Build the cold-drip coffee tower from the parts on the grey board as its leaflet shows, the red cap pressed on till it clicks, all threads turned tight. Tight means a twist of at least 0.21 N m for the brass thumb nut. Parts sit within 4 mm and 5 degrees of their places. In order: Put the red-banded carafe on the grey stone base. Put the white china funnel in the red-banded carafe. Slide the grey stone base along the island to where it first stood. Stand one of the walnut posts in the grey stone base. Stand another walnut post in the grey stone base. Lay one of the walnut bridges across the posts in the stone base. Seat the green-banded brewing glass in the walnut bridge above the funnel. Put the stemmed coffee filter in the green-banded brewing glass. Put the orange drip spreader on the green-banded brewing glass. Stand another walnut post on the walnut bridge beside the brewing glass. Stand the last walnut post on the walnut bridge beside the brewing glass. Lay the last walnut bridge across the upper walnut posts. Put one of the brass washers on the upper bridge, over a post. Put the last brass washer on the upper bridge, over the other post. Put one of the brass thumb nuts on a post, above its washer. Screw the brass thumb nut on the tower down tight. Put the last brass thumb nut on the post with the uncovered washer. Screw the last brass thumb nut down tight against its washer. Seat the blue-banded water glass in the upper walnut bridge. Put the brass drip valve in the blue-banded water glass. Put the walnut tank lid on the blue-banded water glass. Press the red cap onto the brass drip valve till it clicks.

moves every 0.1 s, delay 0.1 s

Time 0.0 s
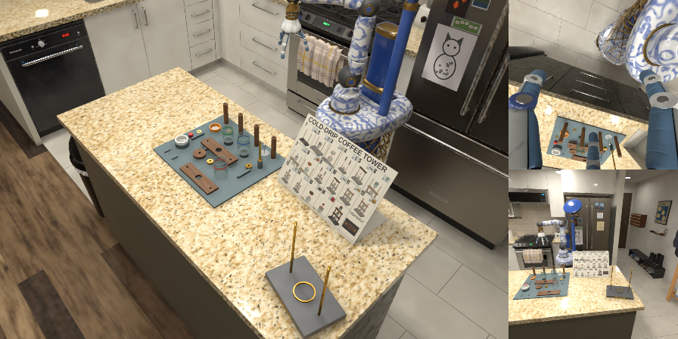C543 R538721702500600500552500414142t500418647i571541647m429541647e617666685

hold
R498498496
R489492484500498500500
R477482462501495500500
R469473436501492500500
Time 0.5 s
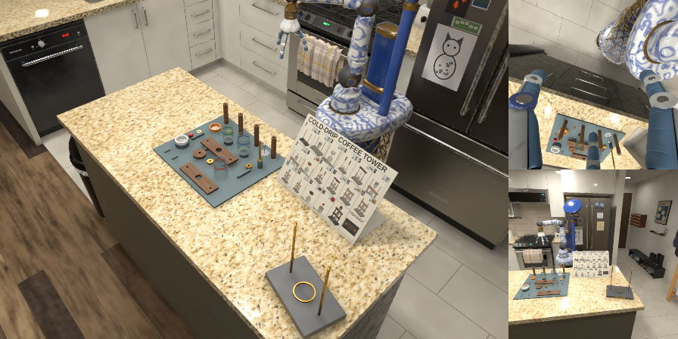C543 R535719698500600500553500415142t500418647i571541647m429541647e616666685

R471468415500490500500
R481469406499490500500
R493473411498490500500
R501481430498492500500
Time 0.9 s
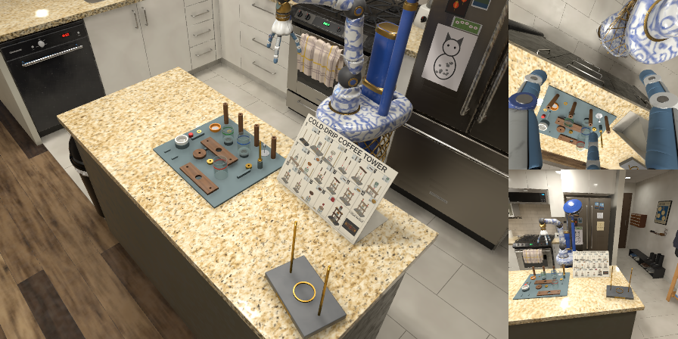C543 R525706663500600502564501423142t500418647i571541647m429541647e602666683

R504489459
R502496484499498500500
hold
hold
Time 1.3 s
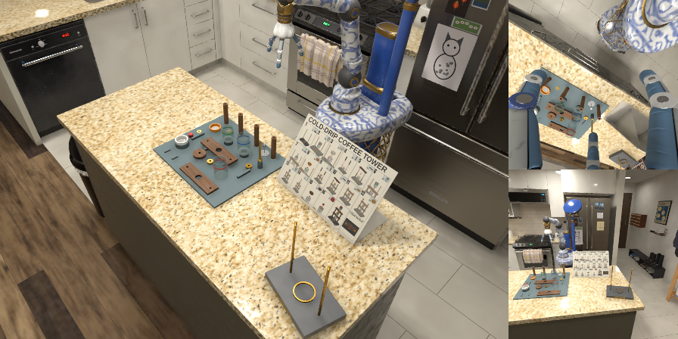C543 R525702648500600501569501427142t500418647i571541647m429541647e595667679

hold
R500499501499500500500t500504500i497498500m503498500
Rt500509500i492495500m508495500
R500500501499501499500t500512500i490494500m510494500
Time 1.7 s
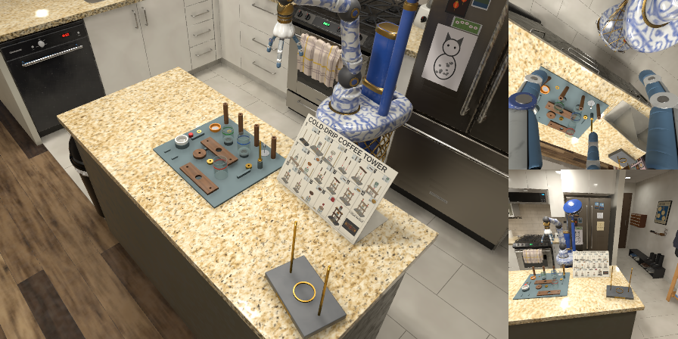C543 R525702648500600500569500428142t500420647i569540647m431540647e595667679

R500500500t500510500i491495500m509495500
Rt500508500i491495500m509495500
Rt500506500i491495500m509495500
Rt500505500i491495500m509495500
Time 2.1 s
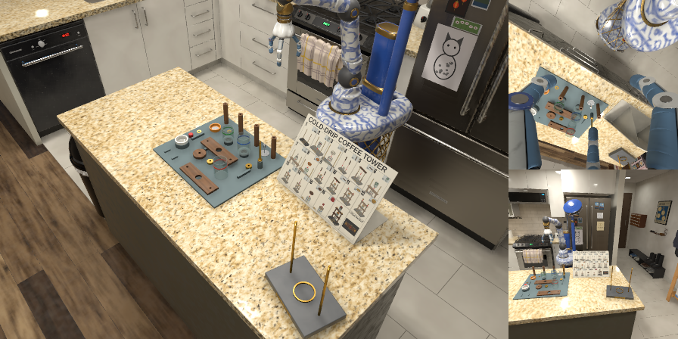C543 R525702648501600499568499427116t500433647i557533647m443533647e595667679

Rt500506500i491495500m509495500
Rt500507500i491495500m509495500 B500501499
Rt500507500i490495500m510495500 B499504499
Rt500508500i490495500m510494500 B499506498
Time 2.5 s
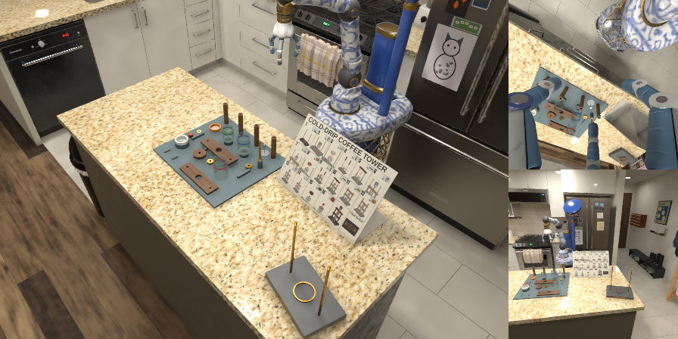C543 R525702648501600499568499427098t500440647i548528647m452528647e595667679

Rt500508500i496498500m504498500 B498509497
Rt500508500i496497500m504497500 B498511496
Rt500508500 B497514495
Rt500500499 B497516494
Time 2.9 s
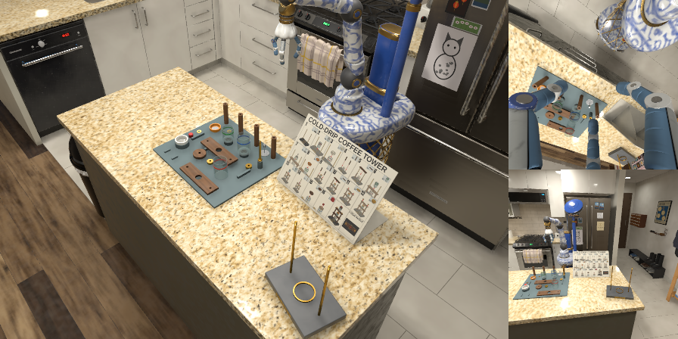C543 R528702646501600499567499426078t500450647i540523647m460523647e597667676

Rt500507499i488493498m512493498 B496519493
Rt500503500i499500500m501500500 B495521492
Rt500506500i494497499m506497499 B495524491
Rt500501500i505503500m495503500 B495526490
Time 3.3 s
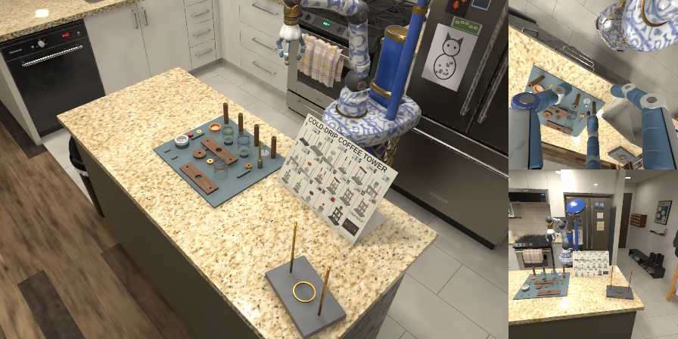C543 R533702642501600499566499425065t500456646i534520646m466519646e602667671

B495528490
B494530489
B493532488
B493534487
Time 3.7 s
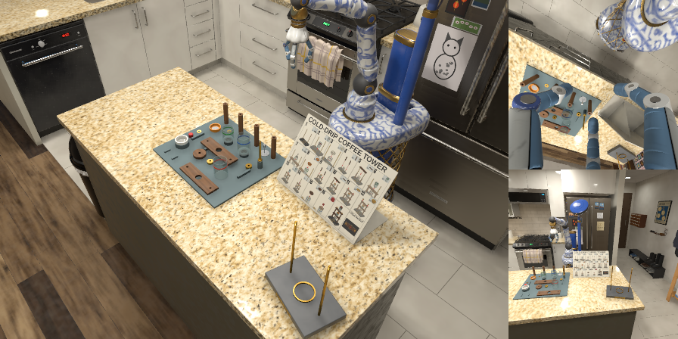C543 R538702637501600499564499423070t500457646i537521646m463521646e610667663

B493537487
B493539486
B492540485
B492541485
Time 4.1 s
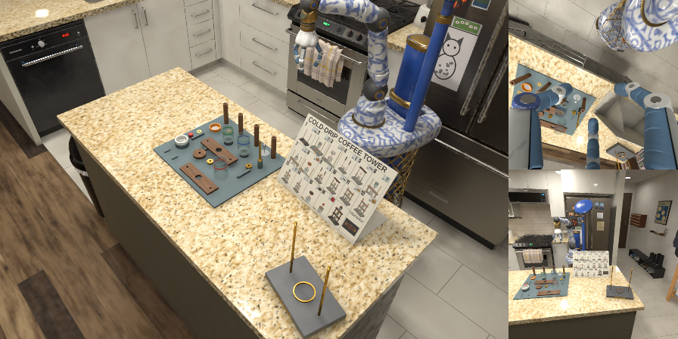C543 R548702627501600499560499420071t500457646i538522646m462522646e619667652

B491543484
B491545483
B491546483
B491548483
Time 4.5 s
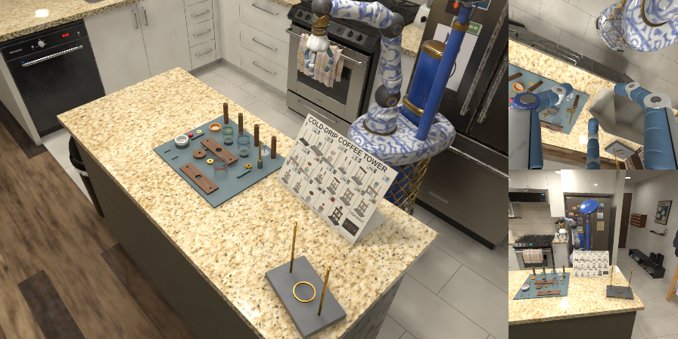C543 R558702617501600499557499418071t500457646i538522646m462522646e630667639

B491549482
B490550482
B490551481
B490552481
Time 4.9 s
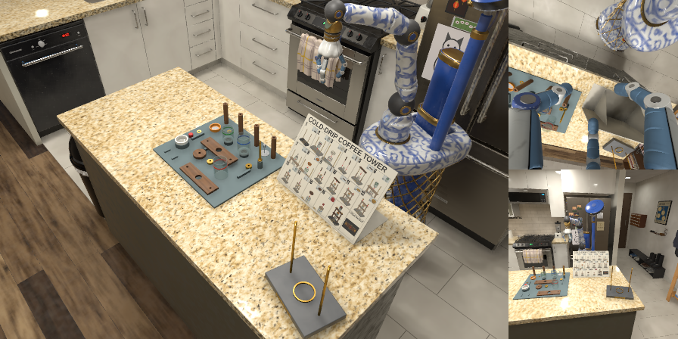C543 R568702605501600499552499415071t500457646i538522646m462522646e641667623

B490552481
R500500500 B490553481
B490554480
B490554480
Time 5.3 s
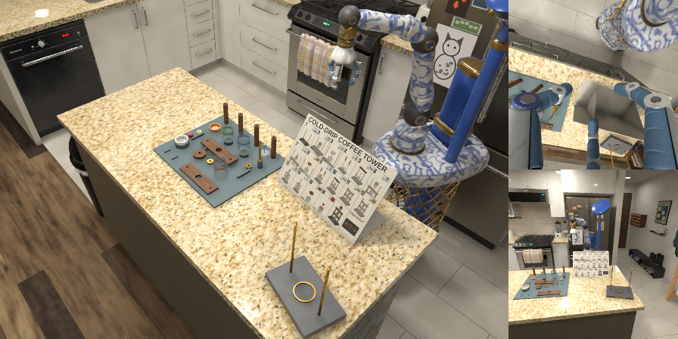C543 R578702592501600499547499412071t500457646i538522646m462522646e652667606

B489554480
B489554480
B490554480
B490555480
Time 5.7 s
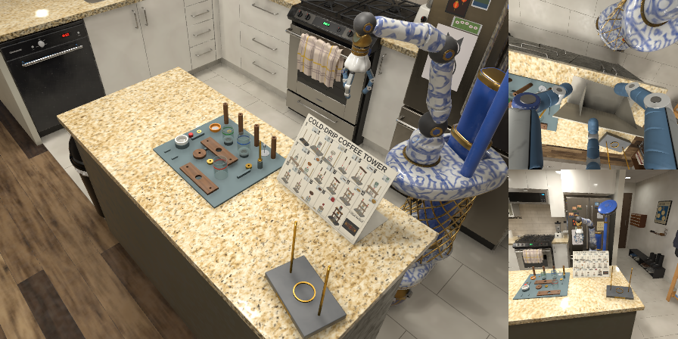C543 R588702577500600499542499409071t500457646i538522646m462522646e662667587

B490555480
B489554480
B490553480
B490552481
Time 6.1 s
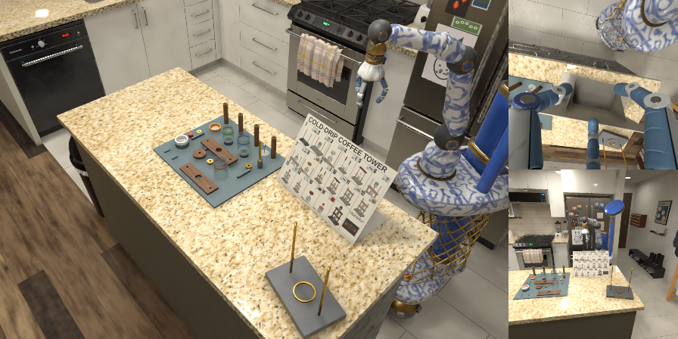C543 R597702562500600499537499407071t500457646i538522646m462522646e671667567

B490552481
B490551481
B490550481
B490549482
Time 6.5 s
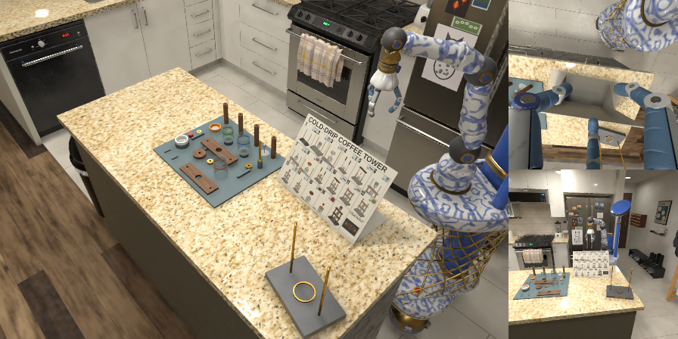C543 R603702549500600499532499405071t500457646i538522646m462522646e679667548

B491549483
B491547483
B491545483
B491544484
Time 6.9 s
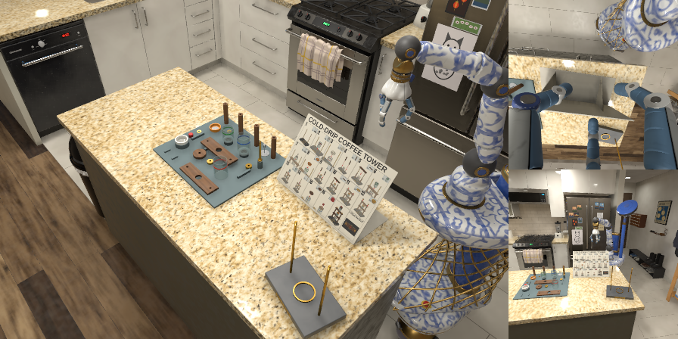C543 R610702533500600499526499404071t500457646i538522646m462522646e686667530

B492543484
B492541485
B493539486
B493537486
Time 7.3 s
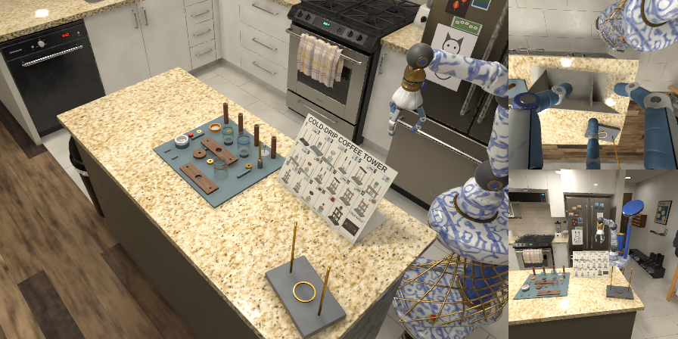C543 R615702521500600499522499402071t500457646i538522646m462522646e690667514

B493535487
B493533488
B494531489
B494529489
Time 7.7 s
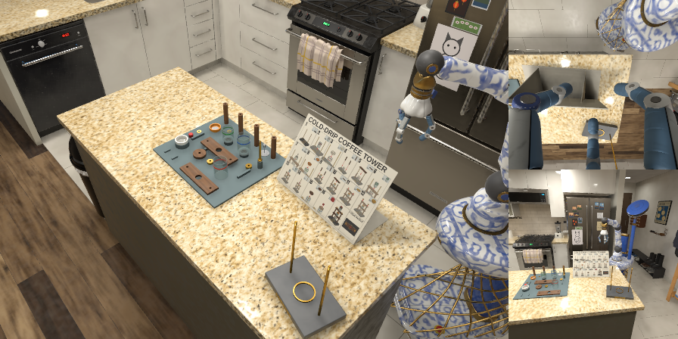C543 R619702510500600499518499402071t500457646i538522646m462522646e694667500

B495527490
B495525491
B495522492
B496520493
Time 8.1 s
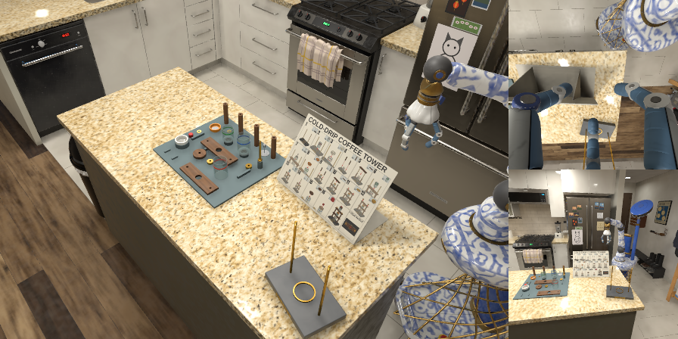C543 R621702502500600499516499401071t500457646i538522646m462522646e696667490

B497517494
B497515494
B497512495
B498510496
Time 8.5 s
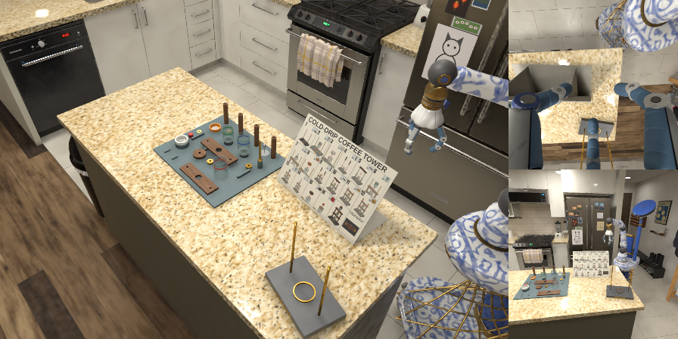C543 R623702497500600499514499401071t500457646i538522646m462522646e697667483

B499507498
B499505498
hold
B500501499
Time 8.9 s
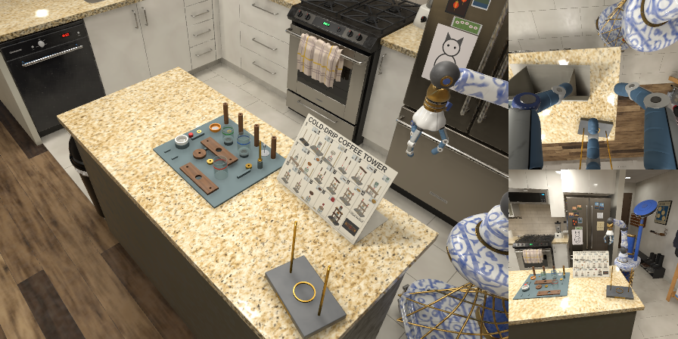C543 R623702495500600499513499401071t500457646i538522646m462522646e698667480

B500502499
B499505497
B499507495
B499508493
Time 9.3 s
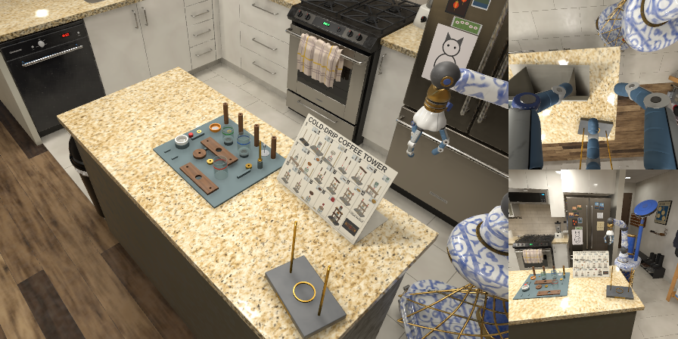C543 R624702494500600499512499401071t500457646i538522646m462522646e698667479

B499510492
B499513490
B499515488
B499517487
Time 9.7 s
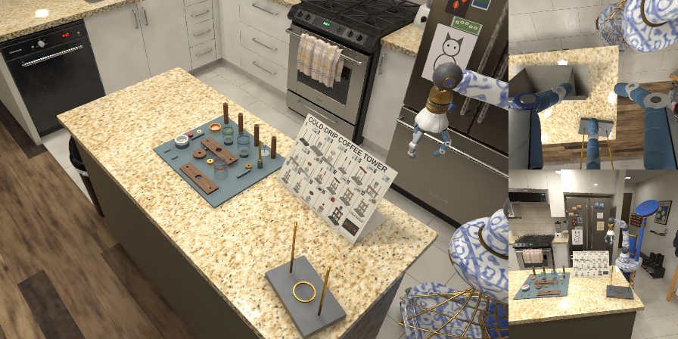C543 R624702493500600499510499401071t500457646i538522646m462522646e698667475

B498519486
B498521484
B498523482
B498525480
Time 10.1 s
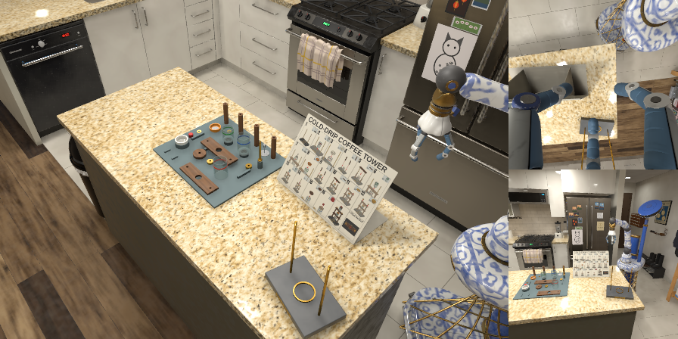C543 R625702489500600499506499400071t500457646i538522646m462522646e698667469

B498527479
B498528478
B498530477
B497532475
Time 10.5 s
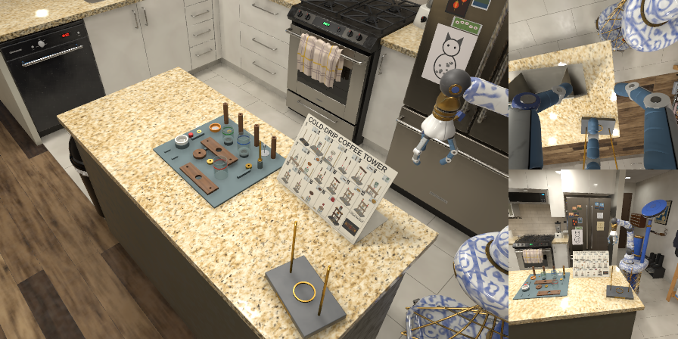C543 R626702484500600499499499400071t500457646i538522646m462522646e698667459

B497534474
B497536473
B498537471
B497539469
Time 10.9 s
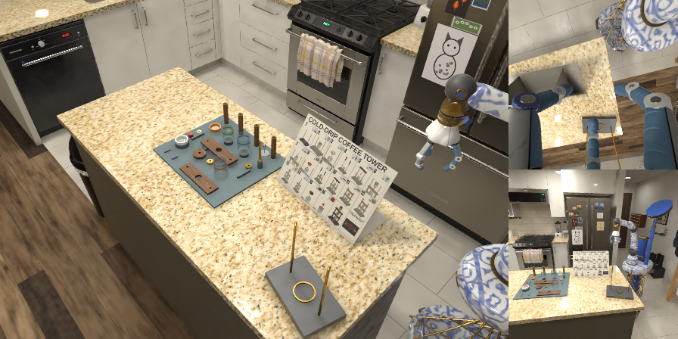C543 R627702477500600499492499400071t500457646i538522646m462522646e697667447

B497540469
B497542468
B497544467
B497545465
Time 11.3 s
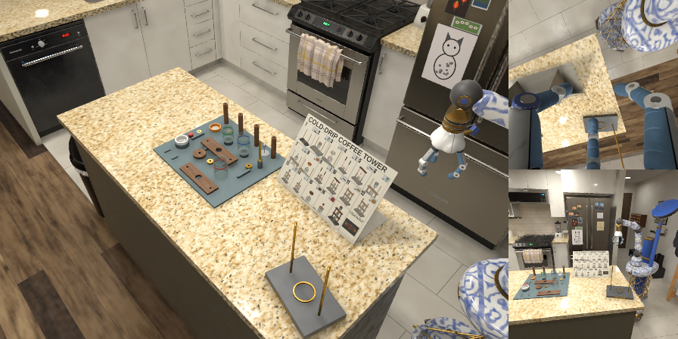C543 R628702469500600499482499402071t500457646i538522646m462522646e694667434

B497546464
B497547464
B497549463
B497550462
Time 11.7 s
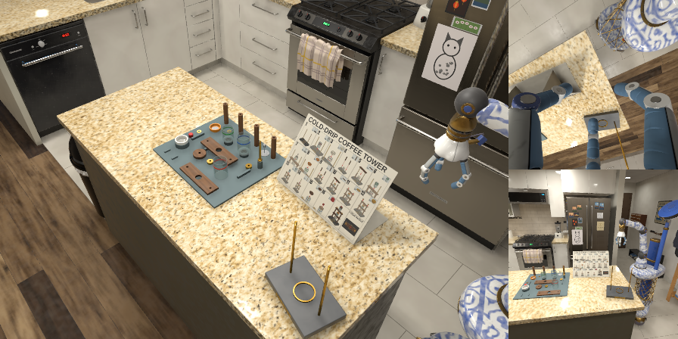C543 R628702461500600499473499404071t500457646i538522646m462522646e690667418

B497551461
B497552460
B497553459
B496553458
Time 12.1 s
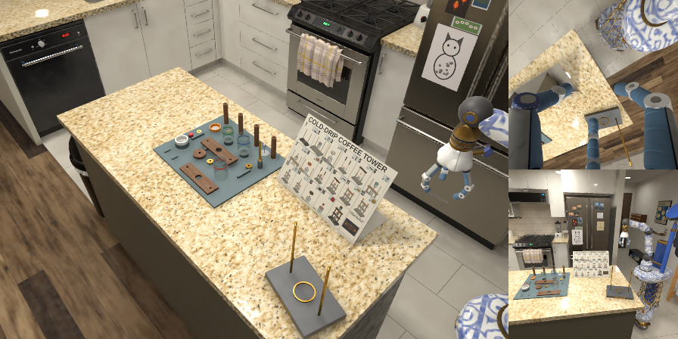C543 R626702450500600499461499408071t500457646i538522646m462522646e683667401

B496554458
B497555457
B497556457
B497557457
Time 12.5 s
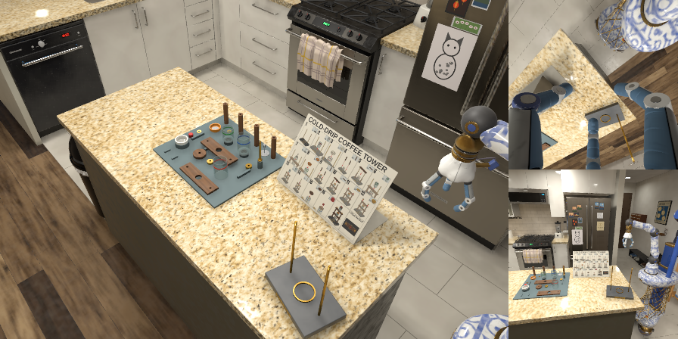C543 R624702441500600499452499413071t500457646i538522646m462522646e674667385

B496557456
B496557456
B497557455
B497558455
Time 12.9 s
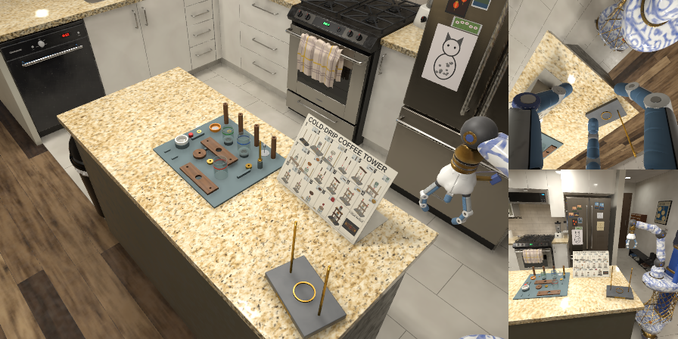C543 R619702430499600499439499420071t500457646i538522646m462522646e662667368

B497559455
B496558456
B496558455
B497558455
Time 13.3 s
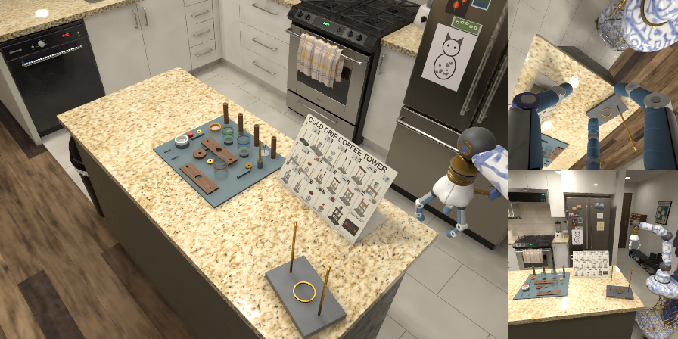C543 R613702420499600499430499429071t500457646i538522646m462522646e648667354

B497559455
B497558455
B496558455
B497557456
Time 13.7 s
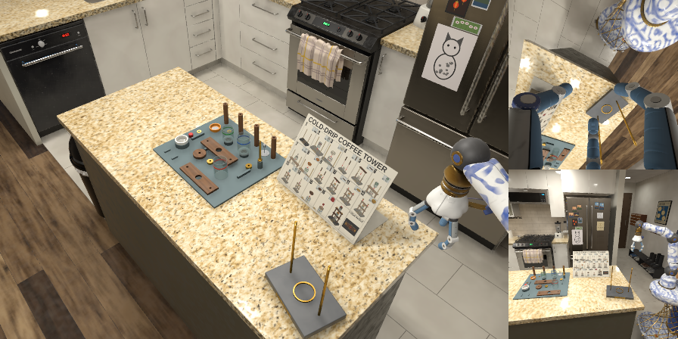C543 R607702412499600499422499438071t500457646i538522646m462522646e632667341

B497557456
B497557456
B496556457
B496555458
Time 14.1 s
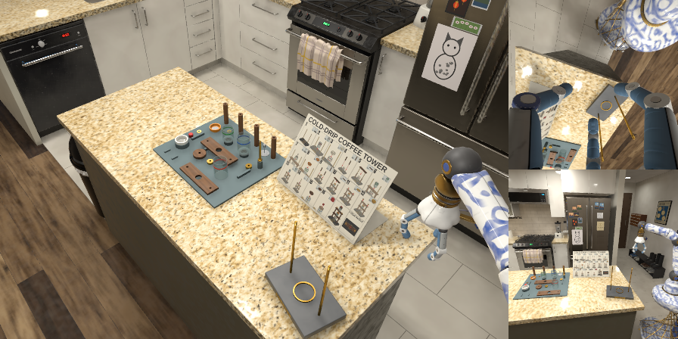C543 R598702404499600499414499450071t500457646i538522646m462522646e615667330

B497555458
B497554458
B497553459
B496552460
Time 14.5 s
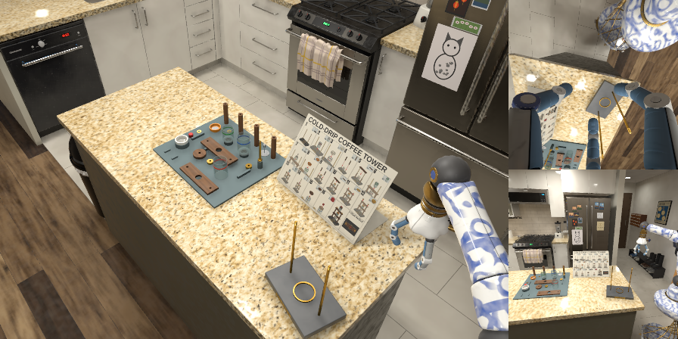C543 R590702397499600500408499461071t500457646i538522646m462522646e597667322

B497551460
B497550461
B497549462
B497548463
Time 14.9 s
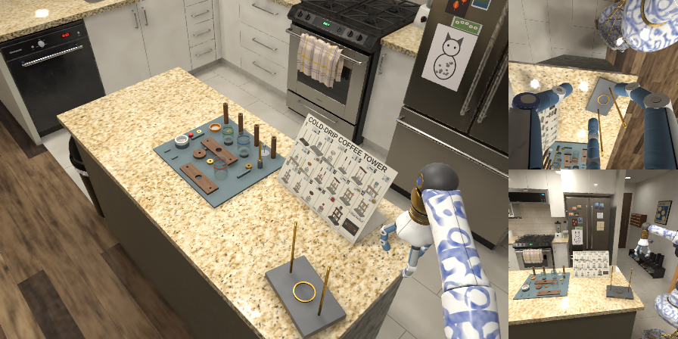C543 R582702392499600500404499471071t500457646i538522646m462522646e580667317

B497546465
B497545466
B497544466
B497543467
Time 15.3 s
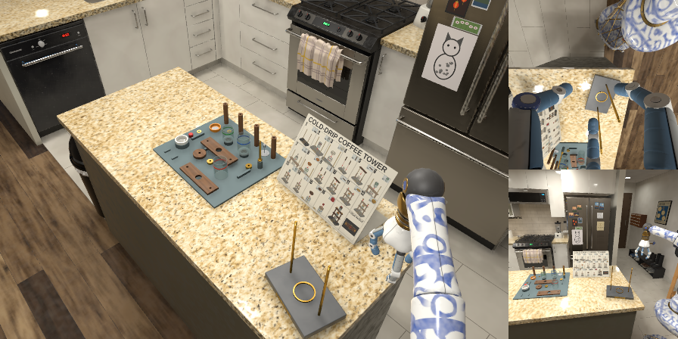C543 R573702388499600500402499482071t500457646i538522646m462522646e564667314

B497541468
B497539469
B497537471
B497536472
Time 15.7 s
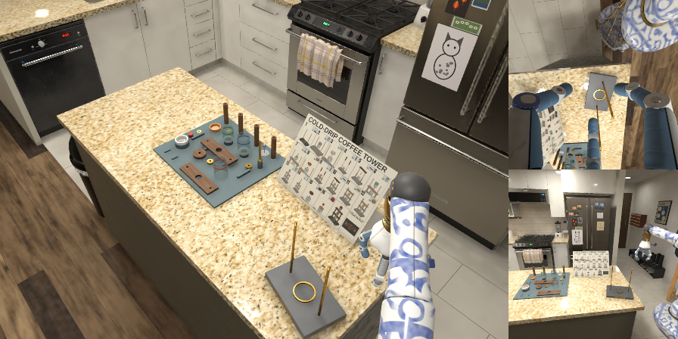C543 R566702386499600500400499491071t500457646i538522646m462522646e549667312

B497535474
B498533475
B498531476
B498529477
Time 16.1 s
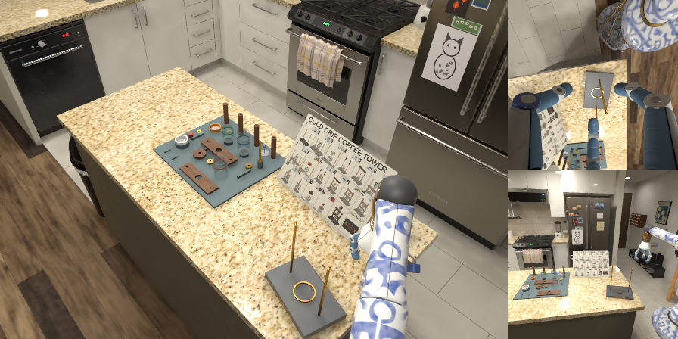C543 R560702384499600500400499497071t500457646i538522646m462522646e537667312

B498527479
B498525481
B498524482
B498522483
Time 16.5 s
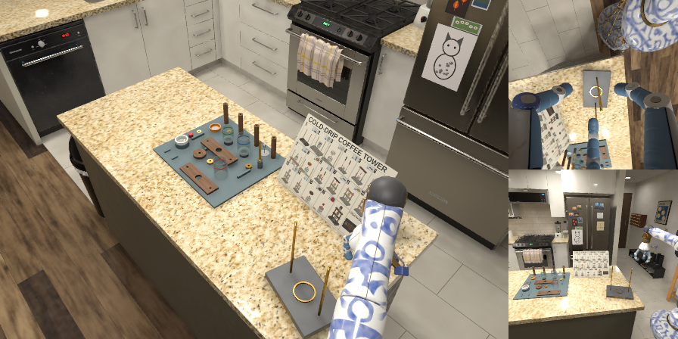C543 R555702384499600500400499504071t500457646i538522646m462522646e527667313

B498520485
B498517486
B499515488
B499514490
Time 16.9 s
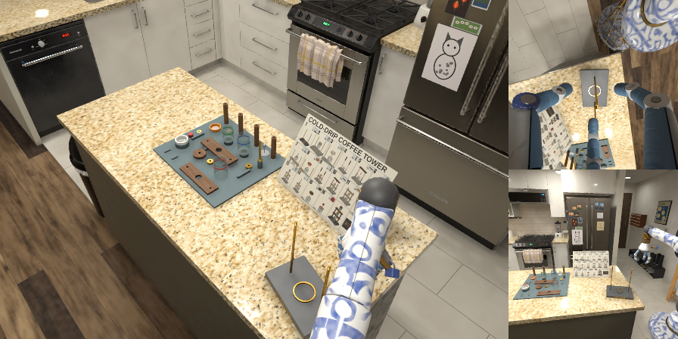C543 R551702383499600500400499509071t500457646i538522646m462522646e520667314

B499512491
B499509492
B499507494
B499505496
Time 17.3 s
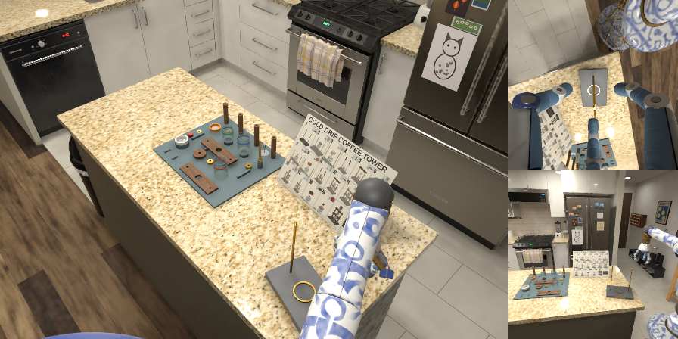C543 R549702383499600500401499511071t500457646i538522646m462522646e516667314

B500503498
hold
hold
hold
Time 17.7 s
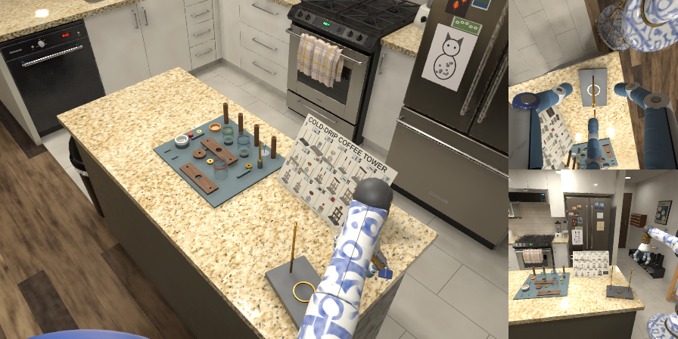C543 R548702383499600500401499512071t500457646i538522646m462522646e515667315

hold
B500502499
B501505498
B503510496
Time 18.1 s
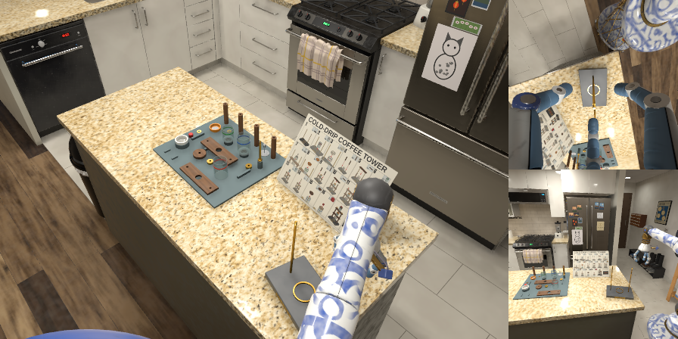C543 R548702383499600500401499512071t500457646i538522646m462522646e514667315

B505515494
B506520492
B507525490
B508530488
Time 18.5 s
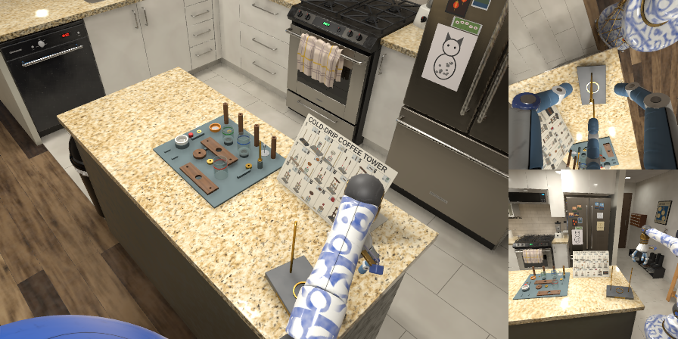C543 R544702386499600500401499514071t500457646i538522646m462522646e510667318

B510535486
B511539484
B512543483
B513547482
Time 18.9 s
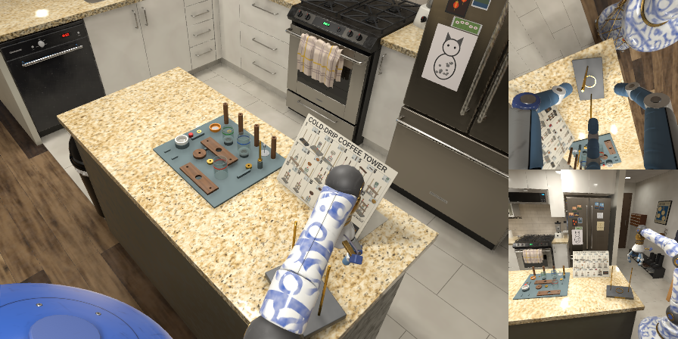C543 R536702392499600500402499517071t500457646i538522646m462522646e499667326

B515551480
B516554478
B516557477
B517560476
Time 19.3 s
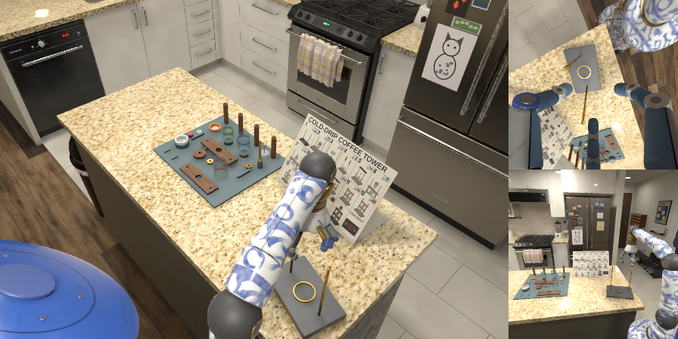C543 R524702402499600500403499523071t500457646i538522646m462522646e483667338

B518562475
B519564474
B520566474
B520568473
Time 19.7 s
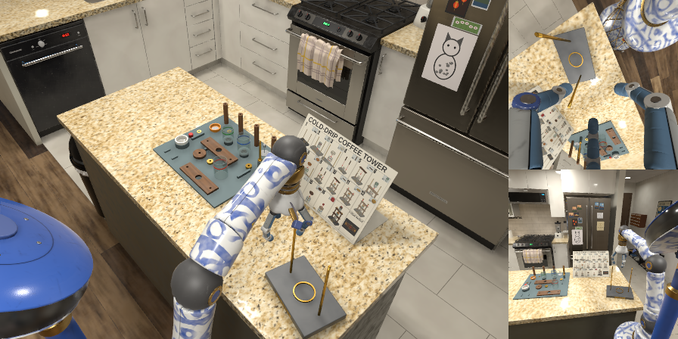C543 R509702418499600500405499531071t500457646i538522646m462522646e465667355

B520569473
B520569472
B521570472
B521570472
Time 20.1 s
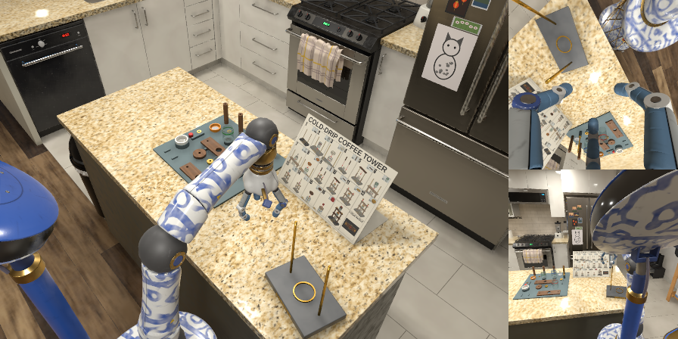C543 R495702434499600500408499539071t500457646i538522646m462522646e446667375

B520569473
B520568473
B520567473
B519566474
